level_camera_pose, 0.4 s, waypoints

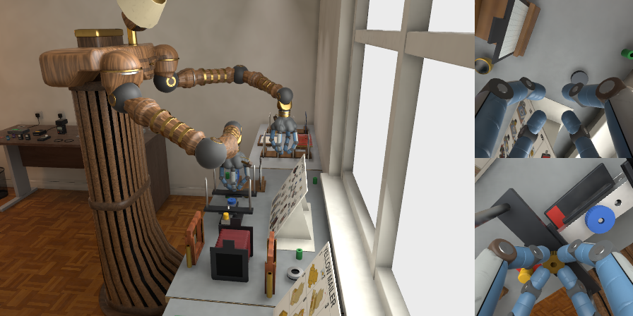R -29 711 1556, 0 100 0, -100 0 6, 21, tips 0 -21 177, 20 -1 177, 0 20 177, -21 0 177. L 227 598 1755, 0 100 -1, 46 1 89, 38, tips 0 29 179, 29 0 179, 0 -29 179, -29 0 179. Base. Camera 835, -1 34 94, 100 2 0
R493678639500600500400500506021t500500500i500500500m500500500r500500500 L557649689500600499546501589038t500500500i500500500m500500500r500500500 B500500500

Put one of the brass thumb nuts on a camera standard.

R493680639500600500400500506006t500513492i482500489m501482489r516499491 L557649689500600500546501589038
